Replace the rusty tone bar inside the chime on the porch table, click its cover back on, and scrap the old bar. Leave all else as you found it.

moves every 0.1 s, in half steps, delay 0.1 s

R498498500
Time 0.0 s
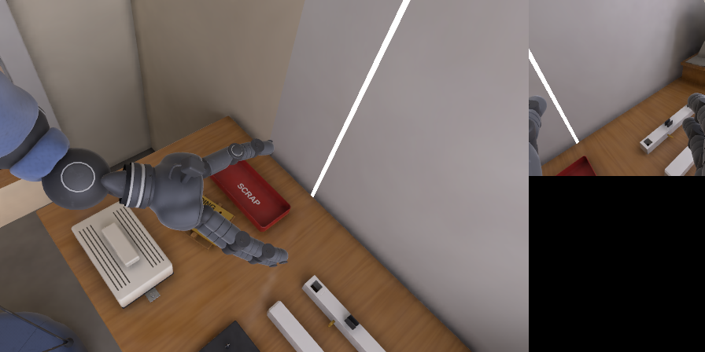C553 R522618326594529516510522403152t500408677i515590678m485590678e447491275

Re519506493
Re538514485
Re540516485
R498498500
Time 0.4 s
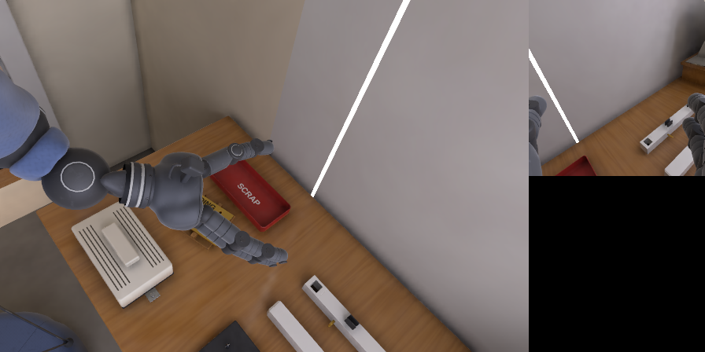C553 R522618326594529516510522403152t500408677i515590678m485590678e453493273

hold
hold
hold
hold
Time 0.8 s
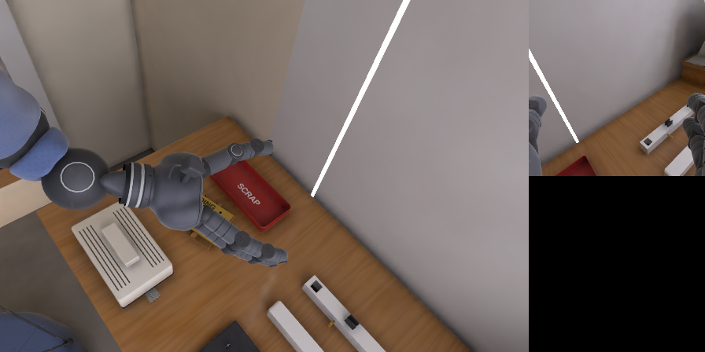C553 R522618326594529516510522403152t500408677i515590678m485590678e453493273

hold
B498505500
B494514500
B489525500
B484536501
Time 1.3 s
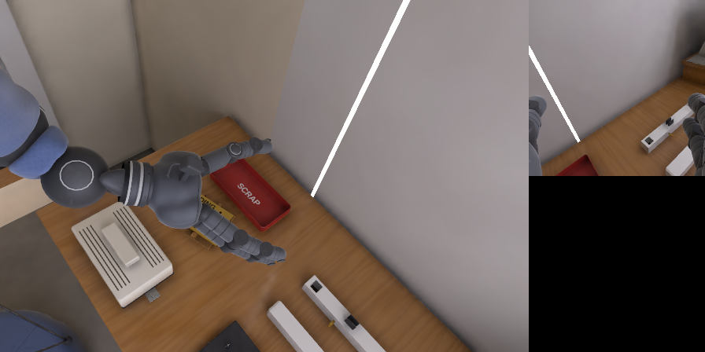C553 R520618329594529516510522403152t500408677i515590678m485590678e448493278

B481545501
B478552500
B476555500
B475557501
